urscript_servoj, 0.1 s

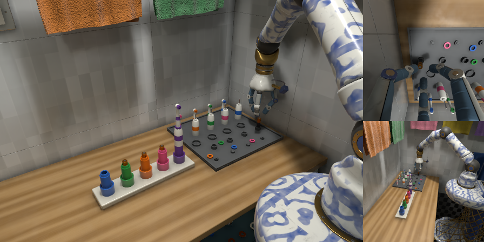R joints 21 46 -12 85 11 50 -95, 529 -256 92, -1 0 -100, 52 86 0, 27, tips 0 -21 146, 19 11 147, -19 11 147. Torso joints 577. Base. Camera -53 477 567, 72 -48 -50, -56 -83 -2
servoj([0.3642, 0.8088, -0.2015, 1.4807, 0.1858, 0.8772, -1.6518])
rq_move(206)
set_thumb([0.000, -0.021, 0.146])
set_index([0.019, 0.011, 0.147])
set_middle([-0.019, 0.011, 0.147])
set_torso([0.577])
set_base([0.000, 0.000, 0.0000])

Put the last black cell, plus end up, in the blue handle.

servoj([0.3814, 0.8365, -0.1971, 1.4662, 0.1875, 0.8569, -1.6645])
set_index([0.018, 0.011, 0.147])
set_base([0.000, 0.000, 0.0001])
